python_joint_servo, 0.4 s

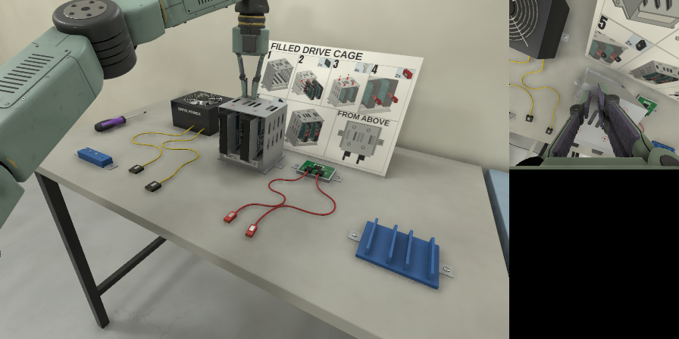R joints -21 112 91 44 73 105 -44, 877 -32 165, 0 0 -100, 32 -95 0, 12. Torso joints 570. Base. Camera 202 -330 368, 80 32 -51, 40 -92 4
arm.servo_j([-0.359, 1.960, 1.584, 0.760, 1.282, 1.839, -0.766])
arm.gripper.move(0.012)
torso.move(0.570)
base.move(0.000, 0.000, 0.000)

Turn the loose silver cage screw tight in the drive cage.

arm.servo_j([-0.382, 1.986, 1.633, 0.794, 1.224, 1.815, -1.729])
